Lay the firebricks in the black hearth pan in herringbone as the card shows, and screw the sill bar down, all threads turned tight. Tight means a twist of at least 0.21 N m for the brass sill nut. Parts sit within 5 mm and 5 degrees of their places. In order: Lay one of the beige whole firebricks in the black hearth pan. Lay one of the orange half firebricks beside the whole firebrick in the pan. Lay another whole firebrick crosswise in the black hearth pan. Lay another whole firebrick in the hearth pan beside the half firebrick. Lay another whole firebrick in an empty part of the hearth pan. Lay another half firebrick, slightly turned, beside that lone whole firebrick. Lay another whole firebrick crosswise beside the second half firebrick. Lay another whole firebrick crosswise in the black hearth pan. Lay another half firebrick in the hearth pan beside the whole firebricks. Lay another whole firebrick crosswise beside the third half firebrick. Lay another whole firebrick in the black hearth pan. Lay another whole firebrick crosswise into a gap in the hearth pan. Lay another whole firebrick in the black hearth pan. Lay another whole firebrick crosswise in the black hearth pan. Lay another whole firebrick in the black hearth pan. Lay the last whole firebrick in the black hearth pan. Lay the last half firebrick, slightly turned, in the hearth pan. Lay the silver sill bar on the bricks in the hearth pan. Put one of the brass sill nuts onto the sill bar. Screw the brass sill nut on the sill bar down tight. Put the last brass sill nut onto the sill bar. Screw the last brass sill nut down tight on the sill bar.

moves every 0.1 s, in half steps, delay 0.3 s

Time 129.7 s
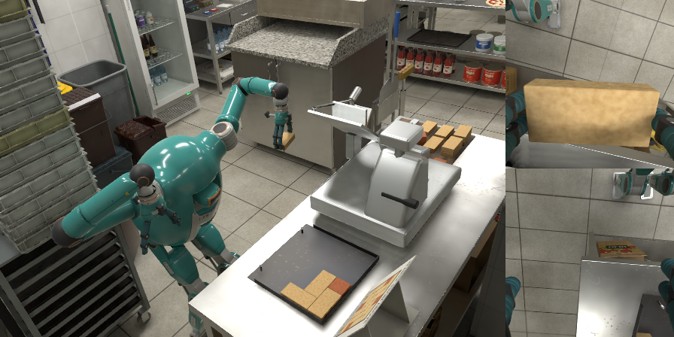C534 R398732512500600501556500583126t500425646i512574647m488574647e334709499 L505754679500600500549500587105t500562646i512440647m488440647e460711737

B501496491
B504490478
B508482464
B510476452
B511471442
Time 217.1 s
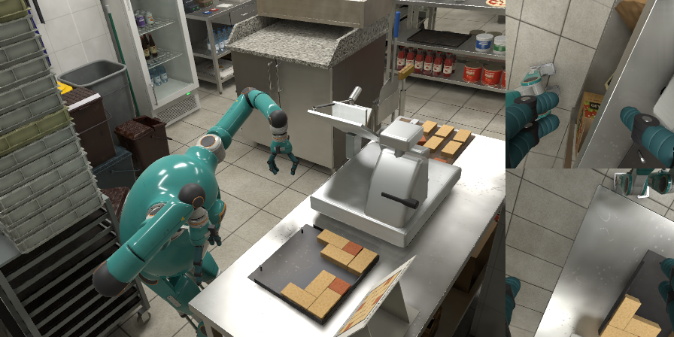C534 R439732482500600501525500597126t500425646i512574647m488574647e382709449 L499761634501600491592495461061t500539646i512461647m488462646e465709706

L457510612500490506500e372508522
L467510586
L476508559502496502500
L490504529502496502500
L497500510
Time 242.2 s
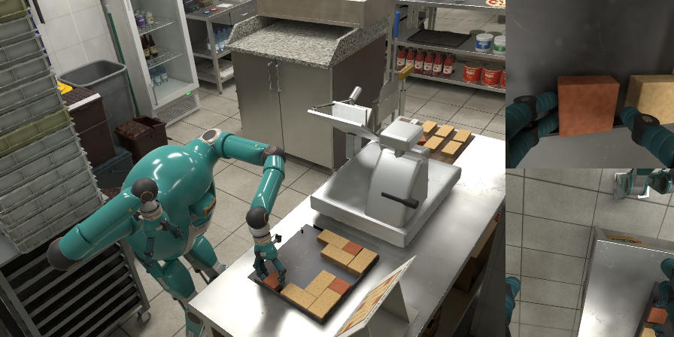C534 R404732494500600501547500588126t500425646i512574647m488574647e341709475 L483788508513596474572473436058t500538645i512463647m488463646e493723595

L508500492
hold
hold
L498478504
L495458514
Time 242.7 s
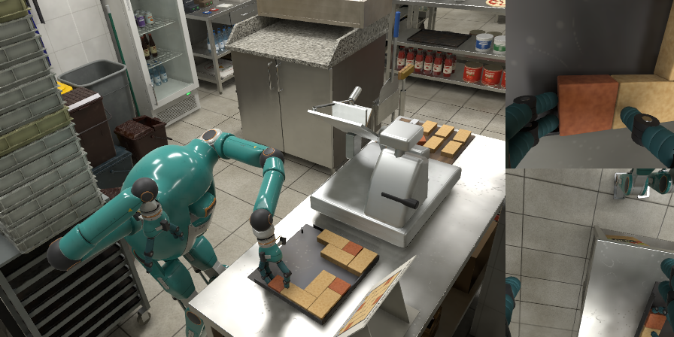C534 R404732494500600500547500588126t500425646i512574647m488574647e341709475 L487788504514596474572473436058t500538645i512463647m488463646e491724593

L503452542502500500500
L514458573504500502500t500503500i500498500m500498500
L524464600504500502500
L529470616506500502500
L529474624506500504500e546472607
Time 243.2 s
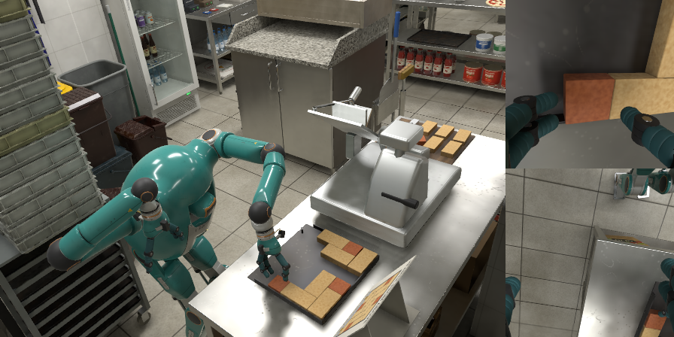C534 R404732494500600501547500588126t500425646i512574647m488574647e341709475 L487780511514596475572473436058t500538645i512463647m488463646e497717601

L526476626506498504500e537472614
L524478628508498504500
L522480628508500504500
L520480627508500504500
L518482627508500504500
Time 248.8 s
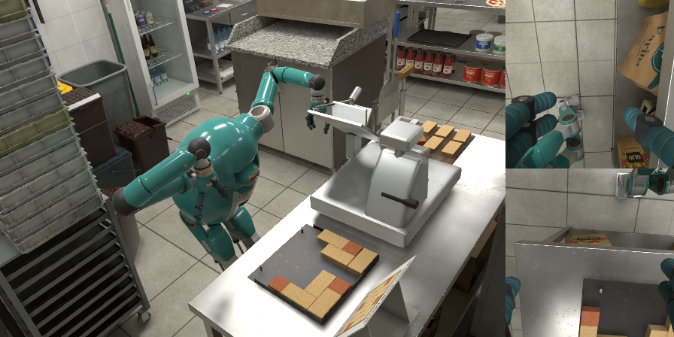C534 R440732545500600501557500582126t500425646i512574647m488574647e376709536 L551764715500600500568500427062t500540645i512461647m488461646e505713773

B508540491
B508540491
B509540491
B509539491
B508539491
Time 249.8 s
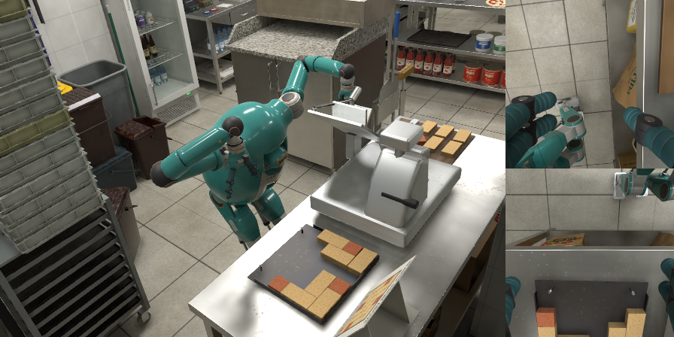C534 R465732575500600500563500578126t500425646i512574647m488574647e401709570 L588764736500600500563500422062t500540645i512461647m488461646e546713797

B507534492
B506533493
B506532493
B507531492
B506530493
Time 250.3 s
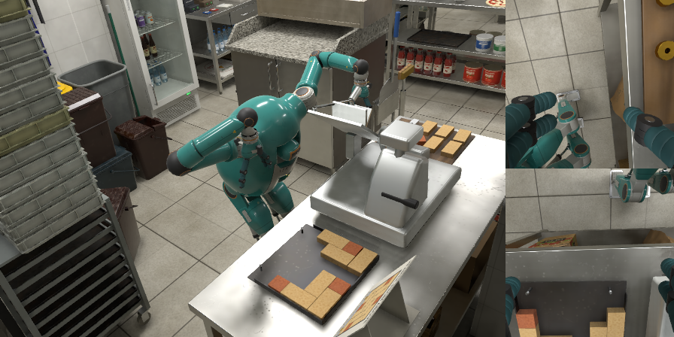C534 R477732588500600501565500576126t500425646i512574647m488574647e412709585 L605764745500600500560500420062t500540645i512461647m488461646e564713807

B506528494
B505527494
B505525494
B505523494
B505521495
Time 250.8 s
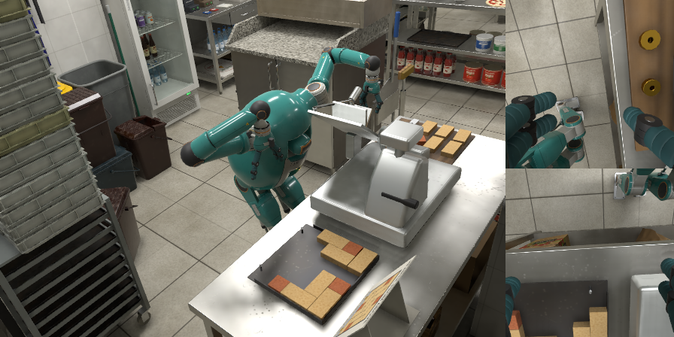C534 R487732599500600500567500574126t500425646i512574647m488574647e423709597 L620764752500600500558500419062t500540645i512461647m488461646e580713815

B504520495
B503518496
B503516496
B503514497
B502512497
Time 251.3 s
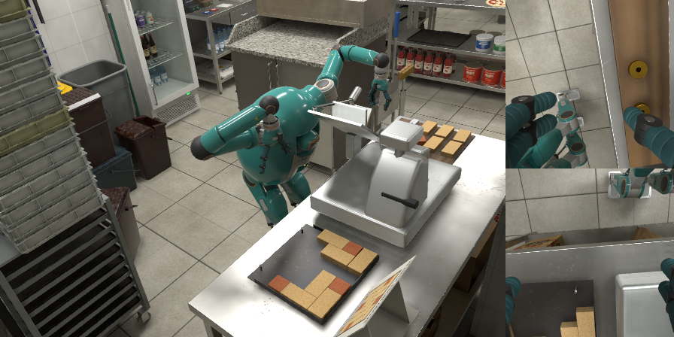C534 R495732606500600501569500573126t500425646i512574647m488574647e430709605 L631764757500600500556500417062t500540645i512461647m488461646e592713820

B502510498
B502508498
B501507498
B501505499
hold
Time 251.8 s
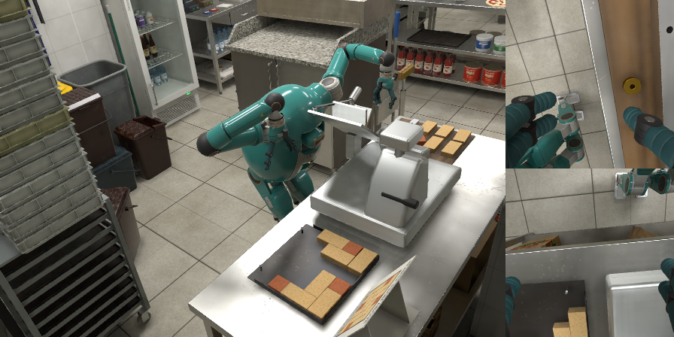C534 R499732610500600500570500572126t500425646i512574647m488574647e434709610 L637764760500600500555500417062t500540645i512461647m488461646e598713823

hold
hold
hold
hold
hold
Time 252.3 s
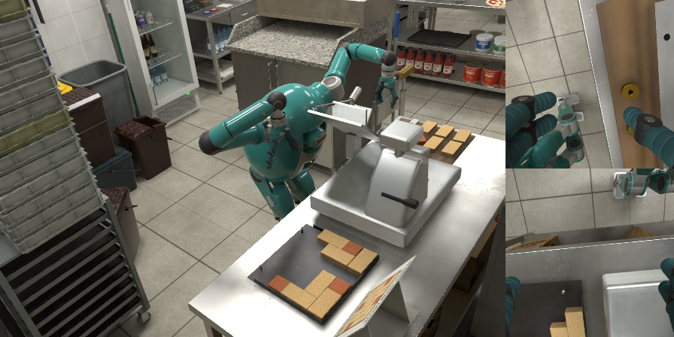C534 R500732611500600501570500572126t500425646i512574647m488574647e435709611 L638764760500600500555500417062t500540645i512461647m488461646e600713824

hold
L502500496
L511502481
L526504460500498500500
L548508433500496500500
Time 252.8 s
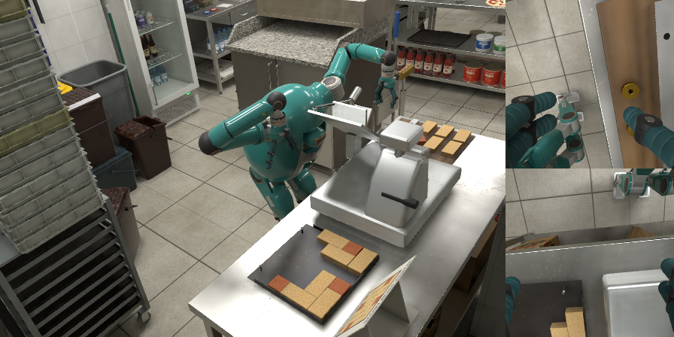C534 R500732611500600501570500572126t500425646i512574647m488574647e435709611 L639764760500600500555500417062t500540645i512461647m488461646e600713824

L565512412502494500500
L576514402502492498500
L580514401500490498500
L582514401498490500500
L582514401498490500500
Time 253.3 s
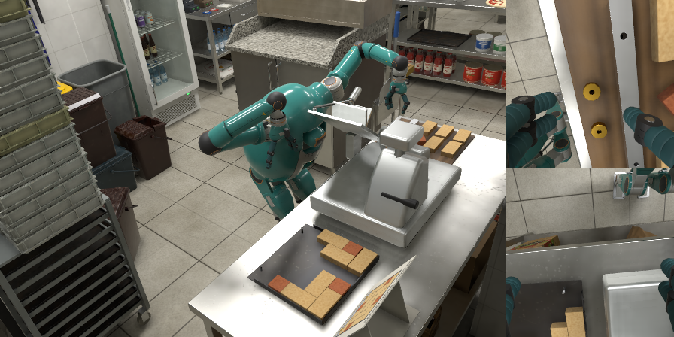C534 R500732611500600500570500572126t500425646i512574647m488574647e435709611 L653766741500600501559501419062t500540645i512461647m488461646e622709808

L582516403500490498500e564506398
L582516401500490498500e555506393
L582512399498490498500
L580516403498490498500
L580516405500490496500
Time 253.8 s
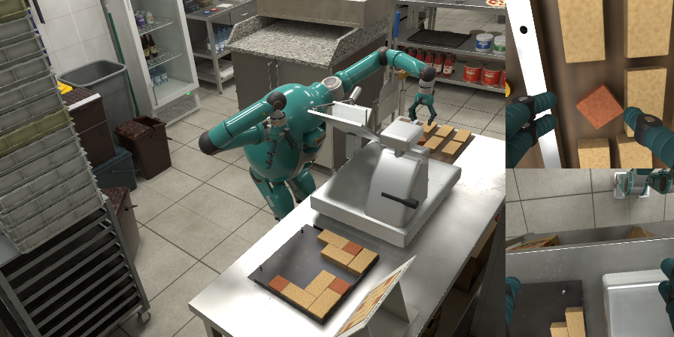C534 R500732611500600500570500572126t500425646i512574647m488574647e435709611 L675770713499600500566501425062t500540645i512461647m488461646e642711780

L574516410500492498500
L558512429498494498500
L541506454498496498500
L521502479
hold
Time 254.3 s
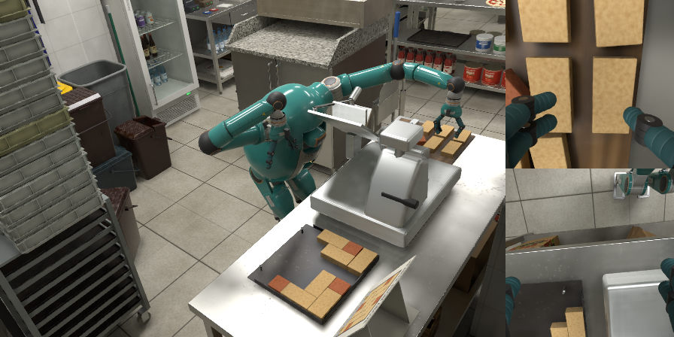C534 R500732611500600500570500572126t500425646i512574647m488574647e435709611 L695775688499600500572501431062t500540645i512461647m488461646e649718747

hold
hold
L500516498500498498500
L496536496500496498500
L494550498
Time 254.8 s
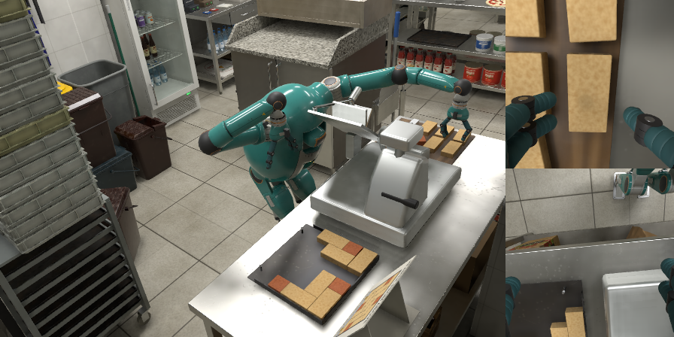C534 R500732611500600501570500572126t500425646i512574647m488574647e435709611 L698775686500600500573500431062t500540645i512461647m488461646e649719742

L494554498500498500500
L496550498
L498540498500498500500
L500524500
L500510502t500496500i500504500m500504500
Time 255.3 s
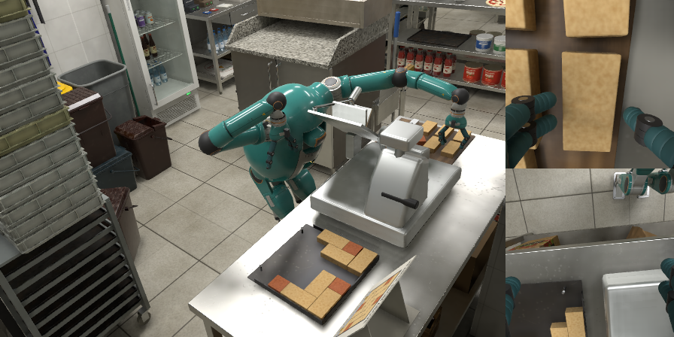C534 R500732611500600501570500572126t500425646i512574647m488574647e435709611 L696788685500600500574500433062t500540645i512461647m488461646e650724743

L502504500i500503500m500503500
Lt500489498i500509499m500508499
L500502500t500495500i500505500m500505500
Lt500496500i500500501m500500501
Lt500493500i500505500m500505500
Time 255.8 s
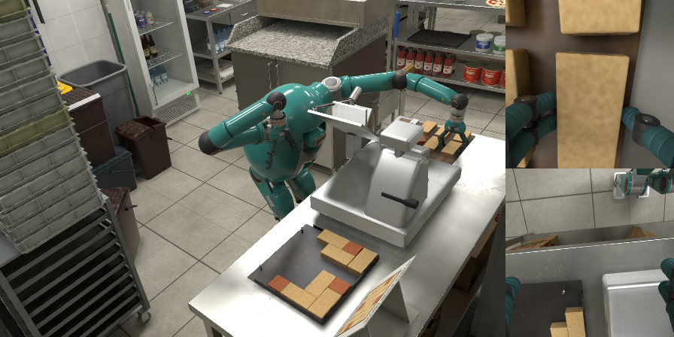C534 R500732611500600501570500572126t500425646i512574647m488574647e435709611 L696791685500600500575500434055t500536645i512464646m488464646e650726743

Lt500482496i500513497m500513497
Lt500473492i500522495m500522495
L500496500t500474491i500522494
L500478500t500472491i500523495m500523495
L496456502500502500500m500522495
L481442509500508500500t500473491
L461436516500516500500i500522495e495458544
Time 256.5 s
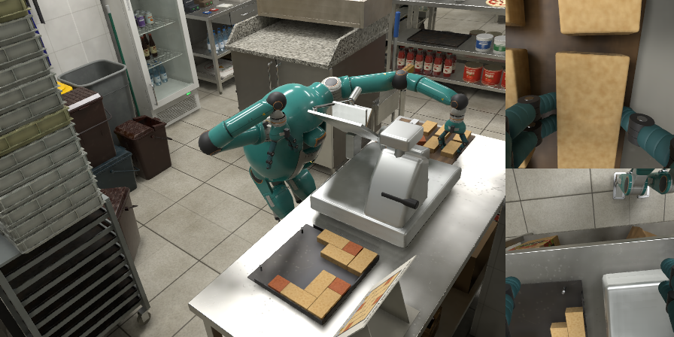C534 R501732611500600501570500572126t500425646i512574647m488574647e435709611 L696790685500600500575500434049t500532645i512467647m488466646e650725743

L430442530500528500500
L405452542500538500500t500474492i500521495m500521495
L393458548500544500500
L391462550502544502500
L391466550502544502500
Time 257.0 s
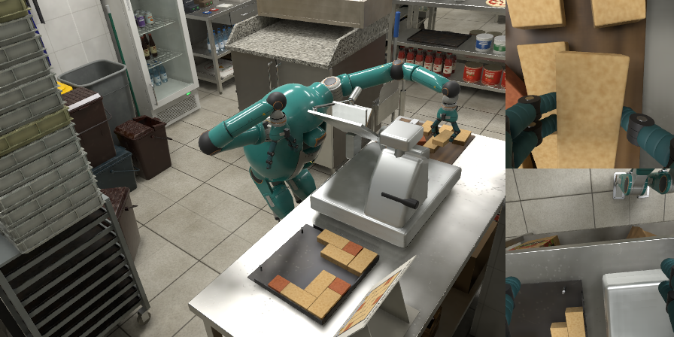C534 R500732611500600501570500572126t500425646i512574647m488574647e435709611 L682775691501600500560499420049t500533645i512467647m488467647e648715758

L391470548500544502500
L389472549500542502500
L389476551502542502500t500475492m500520495
L391480550502540502500i500520495
L399484546500538502500
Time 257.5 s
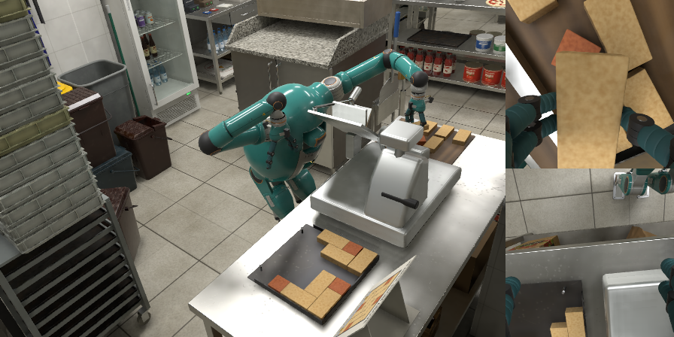C534 R500732611500600501570500572126t500425646i512574647m488574647e435709611 L652766705501600499522499403049t500533645i512467647m488467647e642710779

L422488535500530502500
L447492523502520502500
L473496510
hold
L500498500
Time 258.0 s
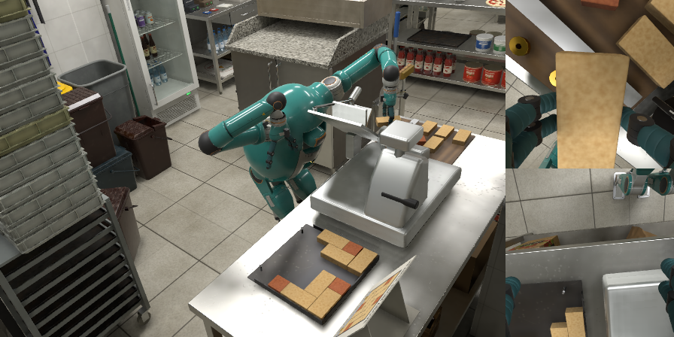C534 R500732611500600501570500572126t500425646i512574647m488574647e435709611 L628763716501600500492500400049t500533645i512467647m488467646e636708790

hold
B500500501
B498496508
B496490520
B494483535
B491477548
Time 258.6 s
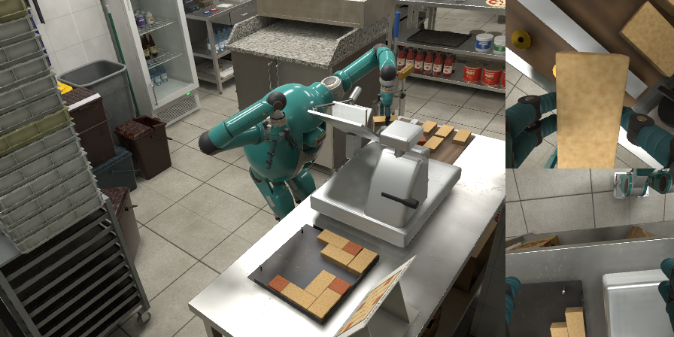C534 R501732611500600501570500572126t500425646i512574647m488574647e435709610 L627763717500600500491500400049t500533645i512467647m488467646e635708791

B489472558
B489469566
B488467571
B488466572
B488466569
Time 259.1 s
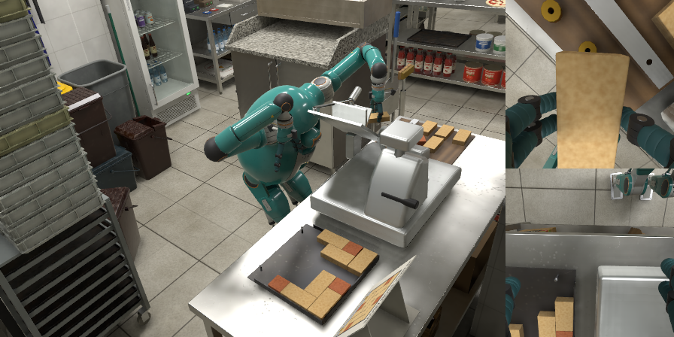C534 R509732605500600500556500583126t500425646i512574647m488574647e446709590 L615763730500600500508500400049t500533645i512467647m488467646e608708806

B489469564
B491473557
B492478547
B494485533
B497492519
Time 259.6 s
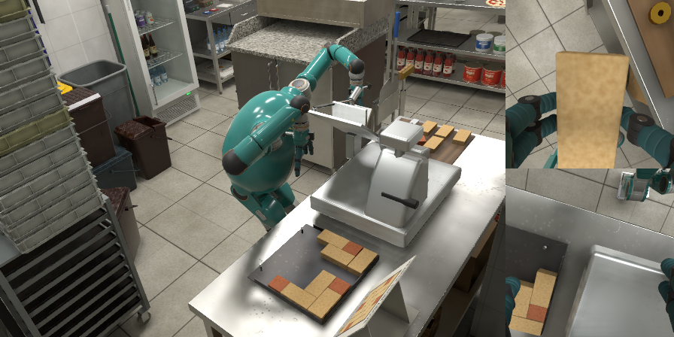C534 R523732597500600501533500594126t500425646i512574647m488574647e466709568 L593762746500600500534500406049t500533645i512467647m488467646e567708818

B499497506
B499498500
B498496499
B497493500
B496490500
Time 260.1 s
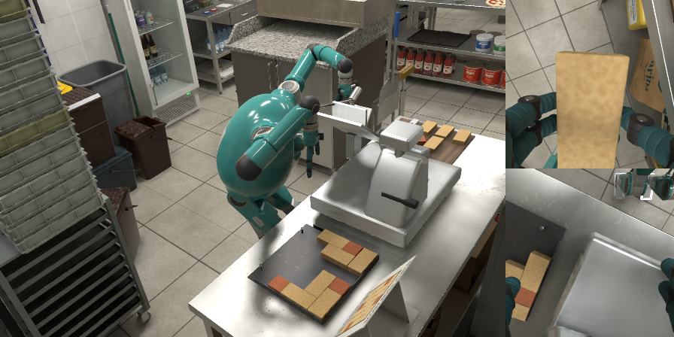C534 R528732596499600500525500597126t500425646i512574647m488574647e472709563 L586763750500600500542500409049t500533645i512467647m488467646e557708819

B495487500
B494485500
B493483501
B492481501
B491478500
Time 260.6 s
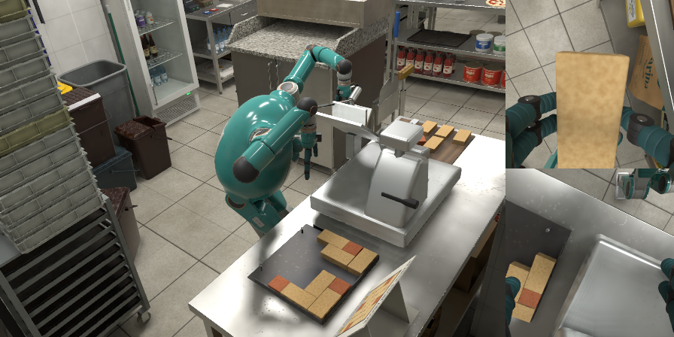C534 R525732592500600500525500597126t500425646i512574647m488574647e468709558 L583763746500600500542500409049t500533645i512467647m488467646e553708814

B490476500
B489474500
B488472500
B488470500
B487469500
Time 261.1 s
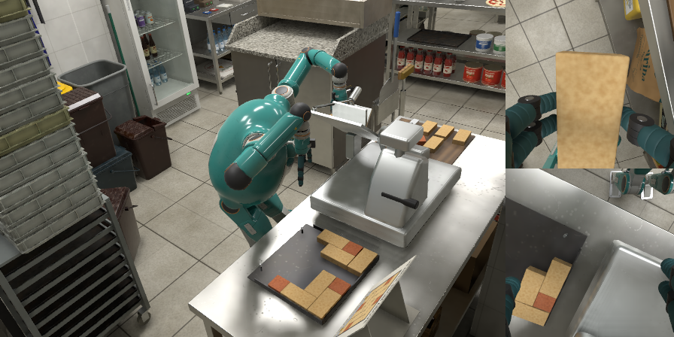C534 R518732581500600500525500597126t500425646i512574647m488574647e460709547 L575763736500600500542500409049t500533645i512467647m488467646e545708803

B486468500
B486466500
B486464500
B485463500
B484463500
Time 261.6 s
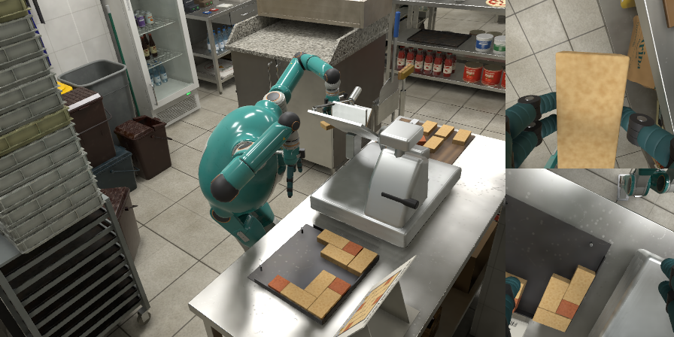C534 R506732567500600500525500597126t500425646i512574647m488574647e449709532 L564763721500600500542500409049t500533645i512467647m488467646e533708788

B484462500
B484462500
B484461500
B484461500
B484461500
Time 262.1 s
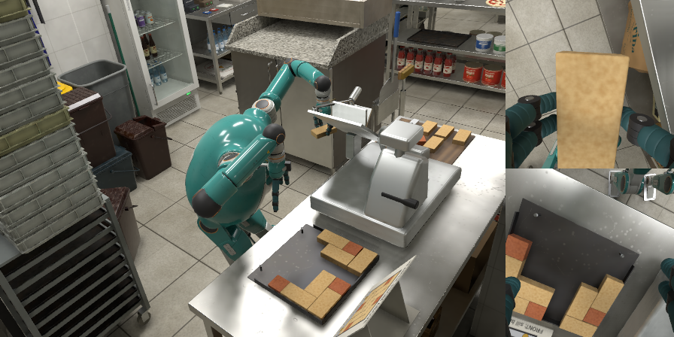C534 R493732549500600500525500597126t500425646i512574647m488574647e435709513 L550763703500600500542500409049t500533645i512467647m488467646e520708770

B484461500
B484461500
B484461500
B485462500
B485463500
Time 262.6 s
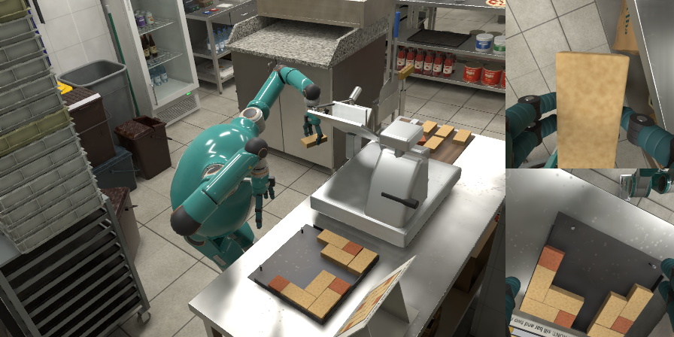C534 R479732530500600500525500597126t500425646i512574647m488574647e421709494 L536763684500600500542500409049t500533645i512467647m488467646e506708751

B485464500
B485465500
B486467500
B487468501
B488469501
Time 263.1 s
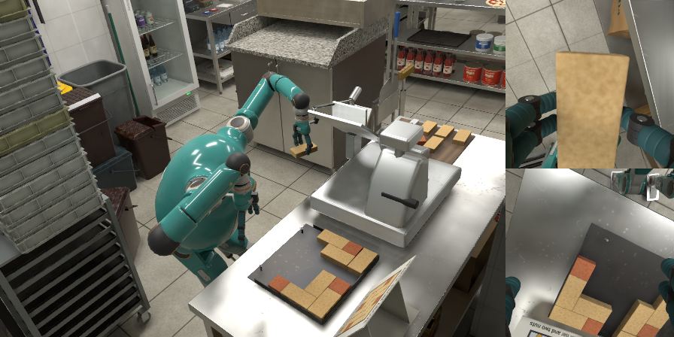C534 R466732512500600500525500597126t500425646i512574647m488574647e408709477 L523763666500600500542500409049t500533645i512467647m488467646e493708733

B488471500
B489473499
B490475500
B491477500
B491480500
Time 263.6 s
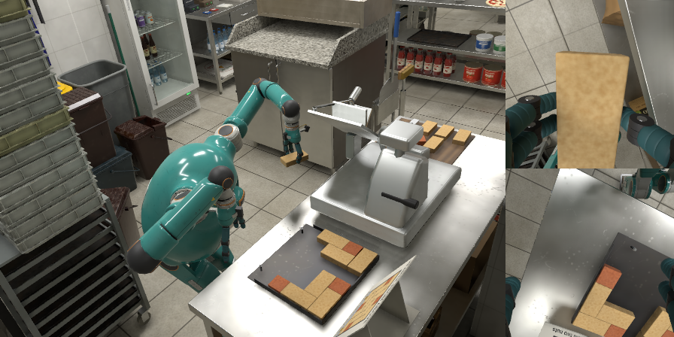C534 R455732497500600500525500597126t500425646i512574647m488574647e398709462 L512763651500600500542500409049t500533645i512467647m488467646e482708718

B492482500
B493484500
B495486500
B496489500
B496492500
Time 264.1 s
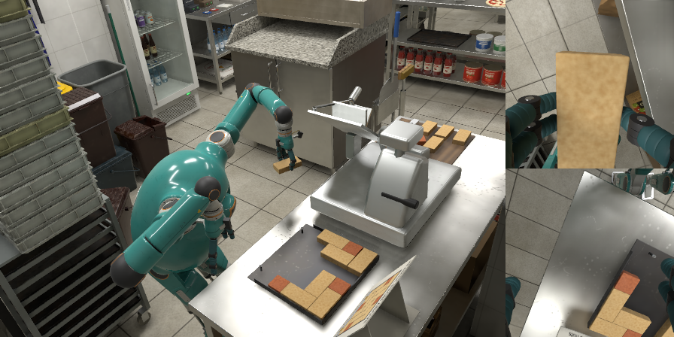C534 R447732487500600500525500597126t500425646i512574647m488574647e391709453 L505763641500600500542500409049t500533645i512467647m488467646e475708709

B497494500
hold
hold
hold
hold
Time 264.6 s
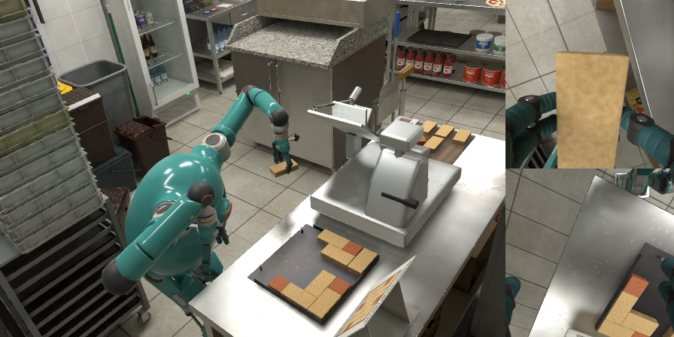C534 R444732482500600500525500597126t500425646i512574647m488574647e388709449 L501762637500600500542500409049t500533645i512467647m488467646e472708705

hold
hold
hold
hold
L499498478500508500500
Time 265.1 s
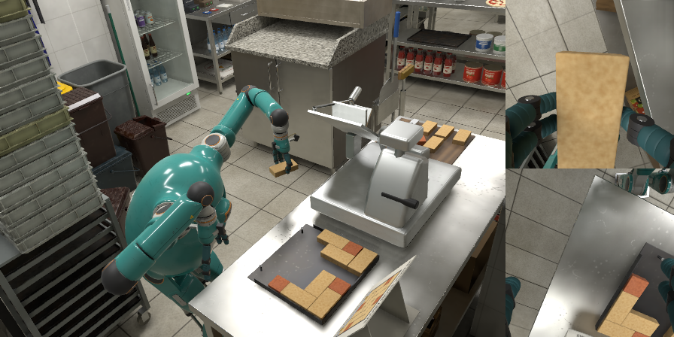C534 R444732483500600500525500597126t500425646i512574647m488574647e388709449 L502763637500600500542500409049t500533645i512467647m488467646e472708705

L499498450500516500500
L499498416500526500500
L499498390500532500500
L497500376500536500500e600494396
L498504372498536500500
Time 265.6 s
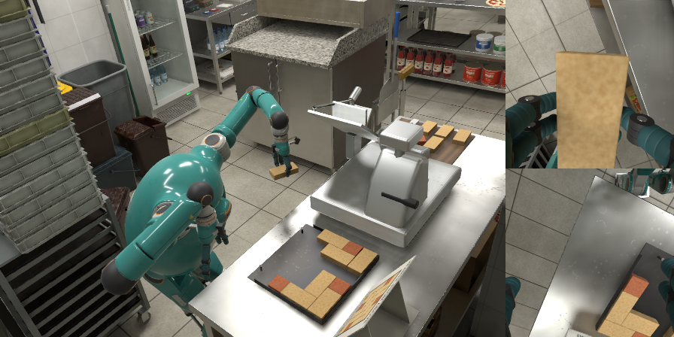C534 R444732483500600500525500597126t500425646i512574647m488574647e388709449 L501763626500600500531500405049t500533645i512467647m488467646e483708698

L496508372498536500500
L496510374500536500500
L500512372500536500500e550504373
L502516372498534500500
L504518374498534500500
